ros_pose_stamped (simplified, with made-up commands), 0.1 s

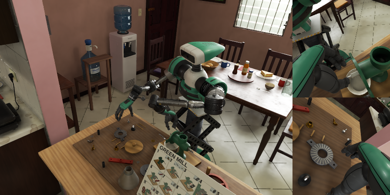R 578 -49 103, 7 7 -99, 98 20 9, 96, tips 15 -12 123, 21 106 124, 4 106 125, -13 107 122, -28 104 102. L 386 268 196, -3 29 -96, 98 19 3, 26, tips 15 -26 125, 24 -67 125, 6 -67 125, -10 -40 66, -21 -39 59. Base. Camera 976 1117 1026, -37 -77 -52, -91 41 4
right_pose: {position: {x: 0.5783, y: -0.0490, z: 0.1029}, orientation: {x: 0.631, y: 0.774, z: 0.052, w: 0.006}}
right_gripper: {position: 0.0960}
right_thumb: {thumb_x: 0.0148, thumb_y: -0.0123, thumb_z: 0.1229}
right_index: {index_x: 0.0215, index_y: 0.1062, index_z: 0.1241}
right_middle: {middle_x: 0.0038, middle_y: 0.1064, middle_z: 0.1252}
right_ring: {ring_x: -0.0129, ring_y: 0.1068, ring_z: 0.1218}
right_little: {little_x: -0.0281, little_y: 0.1043, little_z: 0.1022}
left_pose: {position: {x: 0.3861, y: 0.2679, z: 0.1958}, orientation: {x: -0.626, y: -0.766, z: -0.104, w: 0.103}}
left_gripper: {position: 0.0265}
left_thumb: {thumb_x: 0.0148, thumb_y: -0.0258, thumb_z: 0.1247}
left_index: {index_x: 0.0238, index_y: -0.0671, index_z: 0.1254}
left_middle: {middle_x: 0.0059, middle_y: -0.0674, middle_z: 0.1253}
left_ring: {ring_x: -0.0099, ring_y: -0.0404, ring_z: 0.0657}
left_little: {little_x: -0.0211, little_y: -0.0393, little_z: 0.0593}
base: {forward: 0.0000, left: 0.0000, turn_left: 0.000}

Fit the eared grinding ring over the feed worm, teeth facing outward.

right_pose: {position: {x: 0.6131, y: -0.0160, z: 0.0894}, orientation: {x: 0.691, y: 0.723, z: 0.023, w: 0.002}}
right_thumb: {thumb_x: 0.0148, thumb_y: -0.0125, thumb_z: 0.1232}
right_middle: {middle_x: 0.0036, middle_y: 0.1067, middle_z: 0.1256}
right_ring: {ring_x: -0.0130, ring_y: 0.1070, ring_z: 0.1218}
right_little: {little_x: -0.0278, little_y: 0.1041, little_z: 0.1028}
left_pose: {position: {x: 0.3859, y: 0.2678, z: 0.1958}, orientation: {x: -0.626, y: -0.766, z: -0.104, w: 0.103}}
left_gripper: {position: 0.0264}
left_thumb: {thumb_x: 0.0149, thumb_y: -0.0255, thumb_z: 0.1247}
left_index: {index_x: 0.0238, index_y: -0.0670, index_z: 0.1254}
left_middle: {middle_x: 0.0059, middle_y: -0.0671, middle_z: 0.1253}
left_ring: {ring_x: -0.0100, ring_y: -0.0403, ring_z: 0.0657}
left_little: {little_x: -0.0208, little_y: -0.0393, little_z: 0.0594}
base: {forward: 0.0000, left: -0.0001, turn_left: 0.000}
